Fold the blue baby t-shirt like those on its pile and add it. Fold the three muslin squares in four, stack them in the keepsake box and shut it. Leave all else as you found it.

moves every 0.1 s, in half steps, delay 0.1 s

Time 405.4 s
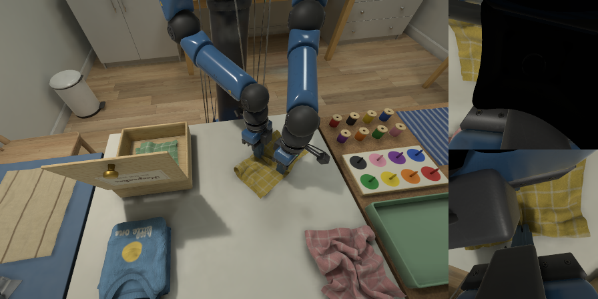C554 R526650354513598488430500428002e468572420 L543651339498600501570501572009e557567413

R500464500505494504500 L500464500506492505500
R500464500504492505500 L500464500505492506500
R500464500504492505500 L500462500504492505500
R498466501504494505500 L500466500505494504500
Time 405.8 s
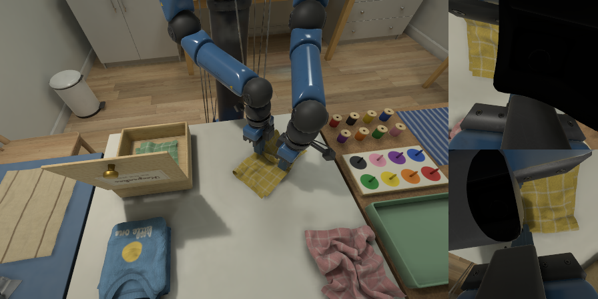C554 R526643354510599491434500425002e469572419 L543644339494600504566501575008e558568414

R498480501502496503500 L500478500
L500492500501498502500
R500500500
hold
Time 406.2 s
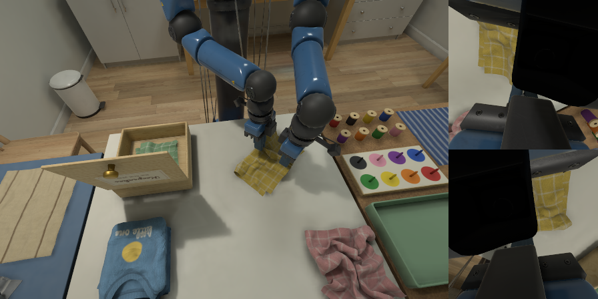C554 R525639354508599493437500423002e469572418 L543639339492599506563500577008e558568413

R500498500
R500490500 L500490500
R500482500 L500480500
R498478501 L500478500
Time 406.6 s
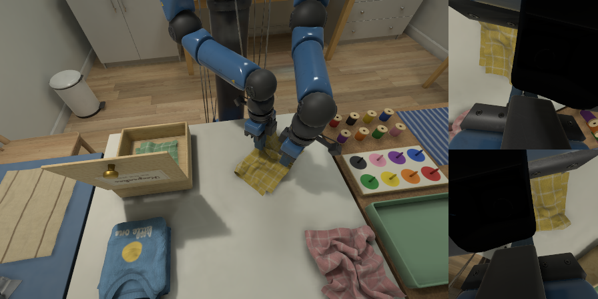C554 R526638354508599493437500423002e469572418 L543638339492599506563500577008e558568414

R500478503 L500480500
R500486500 L500486500
R500496500
hold
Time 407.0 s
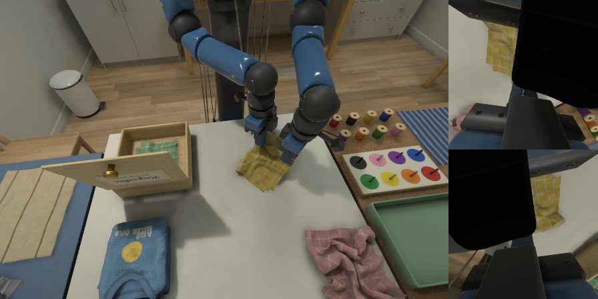C554 R525634354508599493437500423002e469572419 L543634339492599506563500577008e559568414

hold
R500510500499502498500 L497510502501502502500
R500522500498502497500 L494520505504502505500
R500528500498502497500 L491524504505502506500
R500530500498504497500 L491528504505504506500
